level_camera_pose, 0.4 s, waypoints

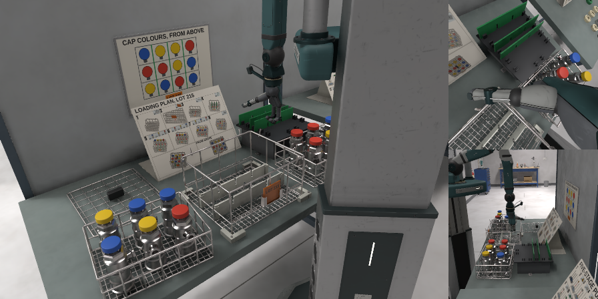R 117 478 1119, -46 80 -39, 62 60 51, 51, tips 97 4 94, 23 68 98, 5 71 103. Base. Camera 1443, -3 46 89, 100 6 0
R529619530454580461562560551051t500500500i500500500m500500500 B500500500

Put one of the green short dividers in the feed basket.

R534619548441580489579560515061t494490503
